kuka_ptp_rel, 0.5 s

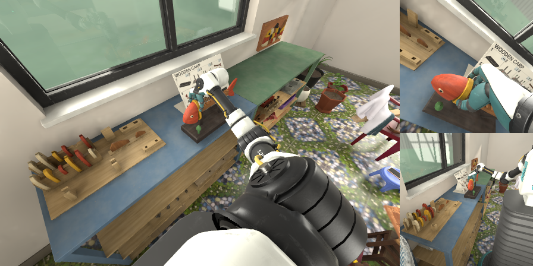R joints 27 42 81 47 -73 -5, 540 -488 202, 0 8 -100, 100 0 0, 35, tips 16 11 124, 14 78 125, 6 45 63, -10 43 56, -22 41 51. Torso joints 440. Base. Head -43 49. Camera 49 -59 740, 48 -44 -76, -68 -73 0

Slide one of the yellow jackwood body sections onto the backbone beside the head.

PTP_REL {A1 2.01, A2 1.68, A3 -6.04, A4 8.51, A5 0.87, A6 -2.75}
GRIP(19.8)
